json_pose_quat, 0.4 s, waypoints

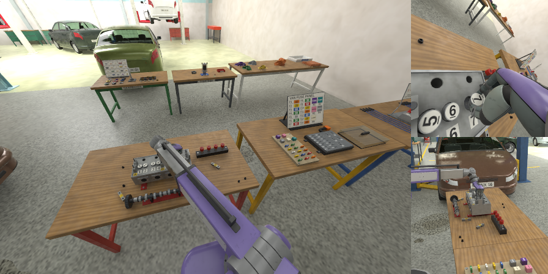R 707 188 153, -17 -9 -98, 64 -77 -4, 7, tips 15 27 122, 15 66 123, 7 32 71, -8 29 65, -17 31 56. Base. Camera 38 152 905, 72 -18 -67, -25 -97 0
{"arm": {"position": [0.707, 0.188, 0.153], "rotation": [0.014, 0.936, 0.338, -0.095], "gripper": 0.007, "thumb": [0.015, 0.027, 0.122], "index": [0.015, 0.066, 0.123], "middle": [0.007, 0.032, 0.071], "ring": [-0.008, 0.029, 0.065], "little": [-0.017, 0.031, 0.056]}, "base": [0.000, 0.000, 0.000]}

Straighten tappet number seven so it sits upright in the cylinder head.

{"arm": {"position": [0.704, 0.186, 0.155], "rotation": [-0.025, 0.914, 0.404, 0.031], "gripper": 0.000, "thumb": [0.019, 0.059, 0.108], "index": [0.022, 0.032, 0.110], "middle": [0.007, 0.033, 0.070], "ring": [-0.008, 0.029, 0.063], "little": [-0.016, 0.031, 0.058]}}
